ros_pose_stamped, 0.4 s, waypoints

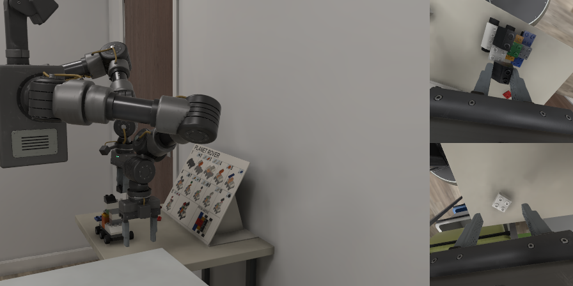R 299 -283 71, 0 0 -100, 100 -6 0, 71. L 348 -51 168, -7 0 -100, -7 100 0, 31. Base. Camera -253 -1456 571, 56 81 -16, 82 -57 1
right_pose: {position: {x: 0.2985, y: -0.2833, z: 0.0714}, orientation: {x: -0.729, y: -0.684, z: 0.001, w: 0.000}}
right_gripper: {position: 0.0708}
left_pose: {position: {x: 0.3485, y: -0.0505, z: 0.1678}, orientation: {x: 0.033, y: -0.999, z: 0.001, w: 0.037}}
left_gripper: {position: 0.0308}
base: {forward: 0.0000, left: 0.0000, turn_left: 0.000}

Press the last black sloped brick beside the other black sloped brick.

right_pose: {position: {x: 0.2988, y: -0.2831, z: 0.0715}, orientation: {x: -0.729, y: -0.684, z: 0.008, w: 0.001}}
left_pose: {position: {x: 0.3323, y: -0.0629, z: 0.1698}, orientation: {x: -0.031, y: -0.999, z: -0.002, w: 0.037}}
left_gripper: {position: 0.0198}
base: {forward: 0.0006, left: 0.0000, turn_left: 0.000}
